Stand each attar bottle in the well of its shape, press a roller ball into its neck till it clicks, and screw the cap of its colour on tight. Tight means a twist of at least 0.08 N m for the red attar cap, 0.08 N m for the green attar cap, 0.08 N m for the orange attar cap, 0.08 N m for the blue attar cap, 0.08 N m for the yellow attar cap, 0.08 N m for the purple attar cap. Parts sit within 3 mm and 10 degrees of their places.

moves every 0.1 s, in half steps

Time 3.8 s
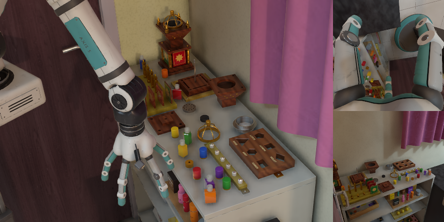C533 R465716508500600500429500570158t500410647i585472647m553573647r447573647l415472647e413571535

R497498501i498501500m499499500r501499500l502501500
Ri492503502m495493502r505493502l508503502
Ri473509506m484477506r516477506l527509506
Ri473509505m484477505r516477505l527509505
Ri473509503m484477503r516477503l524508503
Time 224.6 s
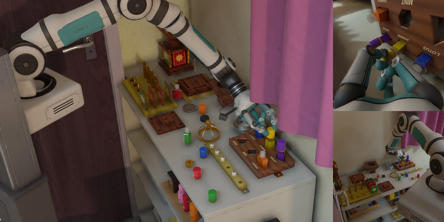C533 R563755600548562438564524573019t500486645i479507587m491486611r489519650l461487646e464641618

R503500503496546499500
R501500504497540497500
R499500502499530497500
R501500498498520499500
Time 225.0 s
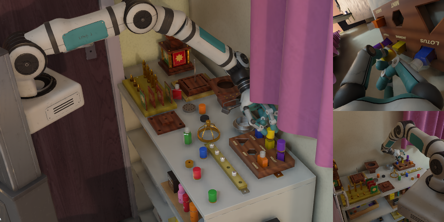C533 R563755601531560427581524554019t500486645i479507587m491486611r488519650l461487646e466654622

R499498497
hold
hold
hold
hold
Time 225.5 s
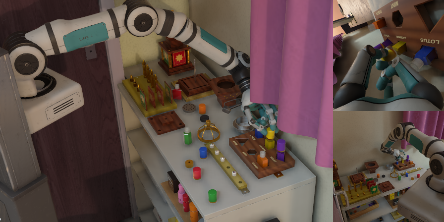C533 R563755601529560425582525552019t500486645i479507587m491486611r488519650l461487646e466656622

Rt500486500r492506499
Rt500487498r491505499
R498498499t500487497r491505499
Rt500493500r496504498
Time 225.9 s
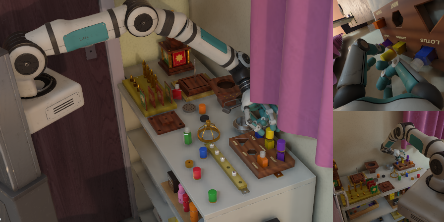C533 R563755600529560425582525552034t500472643i479507587m491486611r480523648l461487646e466657622

Rt500499503r502500498
Rt500502503r504499498
Rt500503502
Rt500502501r502499500
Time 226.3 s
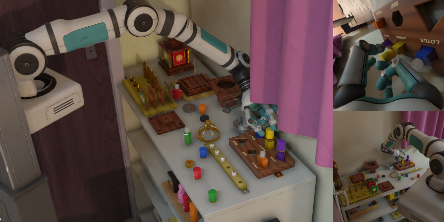C533 R563755600529560425582525552031t500473646i479507587m491486611r483522646l461487646e466657622

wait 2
Rr501499500
hold
R498498499500498500500
R496498499502490501500
R495496496502478501500
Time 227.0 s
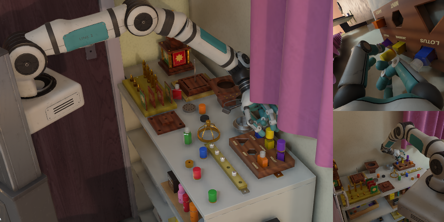C533 R563755601531560427580525555030t500474647i479507587m491486611r484521647l461487646e466655622

R494494494504464501500
R494496494506454502500
R492494493504448501500
R492496493500448500500
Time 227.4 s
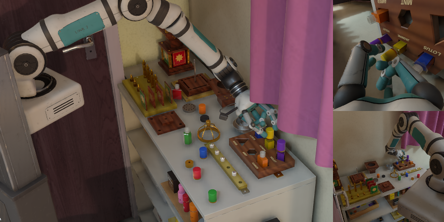C533 R563755600552562442558524578030t500474647i479507587m491486611r485521647l461487646e464640618

R492498493499450497500
R494500492497454497500
R496498492496456494500
R496498494496458492500
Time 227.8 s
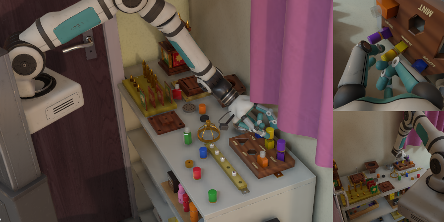C533 R562755599571560462529525592030t500474647i479507587m491486611r485521647l461487646e462632611

R496498494498458493500
R497498495498456493500
R498498493498456493500
R498500493500456494500
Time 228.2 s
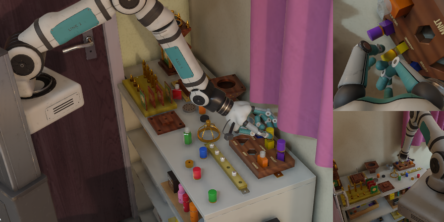C533 R562755598582556485500526597030t500474647i479507587m491486611r485521647l461487646e463630603

R500498494501456496500
R500498494501456498500
R500496494501456498500
R500496494500454500500
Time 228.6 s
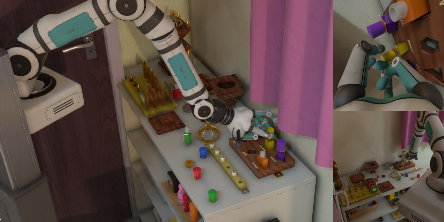C533 R562755597583554512470526592030t500474647i479507587m491486611r485521647l461487646e463630592

R502496494500454500500
R502498494500454500500
R502498494501452498500
R504496495501450496500
